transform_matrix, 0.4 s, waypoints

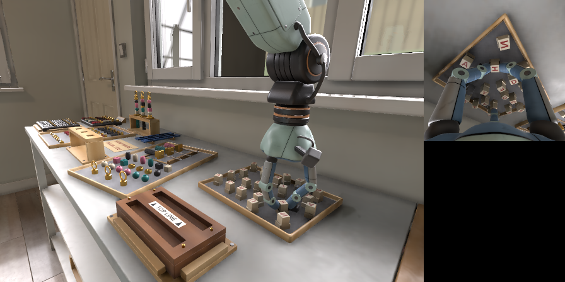R 555 -121 790, 1 0 -100, -30 95 0, 81, tips 0 -15 147, 15 9 147, -98 56 127. Base. Camera 183 -297 1003, 69 68 -25, 71 -71 2
matrix: -0.954 -0.298 0.008 0.555 -0.298 0.954 0.003 -0.121 -0.008 0.001 -1.000 0.790; gripper: 0.081; thumb: 0.000 -0.015 0.147; index: 0.015 0.009 0.147; middle: -0.098 0.056 0.127
base: 0.000 0.000 0.000

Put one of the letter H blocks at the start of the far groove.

matrix: -0.952 -0.307 0.007 0.554 -0.307 0.952 0.003 -0.121 -0.008 0.001 -1.000 0.808; gripper: 0.078; thumb: 0.000 -0.015 0.146; index: 0.013 0.005 0.146; middle: -0.098 0.056 0.126
